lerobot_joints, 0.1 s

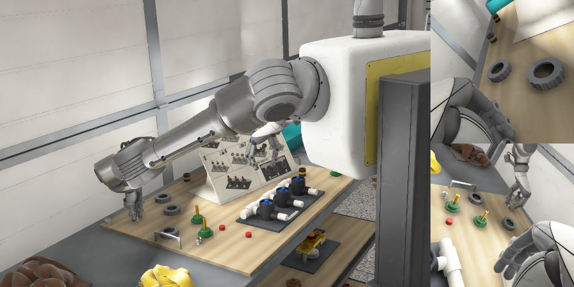R joints 33 35 -41 117 51 -74 1, 565 -73 164, 0 0 -100, 46 89 0, 39, tips 14 23 134, 25 78 135, 7 78 135, -11 43 71. L joints 47 42 -51 59 88 -44 -37, 752 333 33, 0 0 -100, -71 70 0, 12, tips 16 -34 134, 26 -62 136, 7 -62 136, -11 -43 71. Torso joints 839. Base. Camera -700 833 741, 83 -47 -30, -52 -85 -7
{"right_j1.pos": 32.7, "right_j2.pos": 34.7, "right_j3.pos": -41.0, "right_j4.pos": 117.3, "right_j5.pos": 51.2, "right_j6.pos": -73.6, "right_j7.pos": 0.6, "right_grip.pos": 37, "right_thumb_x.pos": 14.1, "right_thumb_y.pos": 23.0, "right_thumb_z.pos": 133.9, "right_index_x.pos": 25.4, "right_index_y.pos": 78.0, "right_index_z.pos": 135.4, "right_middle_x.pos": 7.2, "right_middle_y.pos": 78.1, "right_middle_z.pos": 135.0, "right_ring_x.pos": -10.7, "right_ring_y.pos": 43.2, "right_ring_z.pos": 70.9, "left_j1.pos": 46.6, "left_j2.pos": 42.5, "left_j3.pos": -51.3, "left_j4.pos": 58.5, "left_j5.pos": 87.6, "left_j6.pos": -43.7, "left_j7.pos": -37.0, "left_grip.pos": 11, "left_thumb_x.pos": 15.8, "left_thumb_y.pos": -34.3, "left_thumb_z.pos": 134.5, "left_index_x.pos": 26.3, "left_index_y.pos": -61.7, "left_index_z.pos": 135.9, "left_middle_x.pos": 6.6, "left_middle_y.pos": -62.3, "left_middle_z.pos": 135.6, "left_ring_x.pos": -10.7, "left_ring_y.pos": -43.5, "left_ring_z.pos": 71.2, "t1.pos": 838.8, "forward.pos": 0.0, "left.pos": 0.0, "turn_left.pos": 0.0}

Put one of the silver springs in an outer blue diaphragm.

{"right_j1.pos": 36.9, "right_j2.pos": 30.4, "right_j3.pos": -41.9, "right_j4.pos": 114.5, "right_j5.pos": 47.5, "right_j6.pos": -76.0, "right_j7.pos": 6.4, "right_grip.pos": 37, "right_thumb_x.pos": 14.3, "right_thumb_y.pos": 22.7, "right_thumb_z.pos": 133.9, "right_index_x.pos": 25.4, "right_index_y.pos": 78.1, "right_index_z.pos": 135.3, "right_middle_x.pos": 7.2, "right_middle_y.pos": 78.2, "right_middle_z.pos": 135.0, "right_ring_x.pos": -10.7, "right_ring_y.pos": 43.2, "right_ring_z.pos": 71.4, "left_j1.pos": 46.5, "left_j2.pos": 42.9, "left_j3.pos": -51.4, "left_j4.pos": 59.4, "left_j5.pos": 87.3, "left_j6.pos": -43.8, "left_j7.pos": -36.2, "left_grip.pos": 0, "left_thumb_x.pos": 16.9, "left_thumb_y.pos": -43.3, "left_thumb_z.pos": 131.5, "left_index_x.pos": 25.3, "left_index_y.pos": -58.7, "left_index_z.pos": 133.9, "left_middle_x.pos": 6.6, "left_middle_y.pos": -59.3, "left_middle_z.pos": 133.6, "left_ring_x.pos": -10.7, "left_ring_y.pos": -43.5, "left_ring_z.pos": 68.2, "t1.pos": 838.8, "forward.pos": 0.0, "left.pos": 0.1, "turn_left.pos": 0.0}
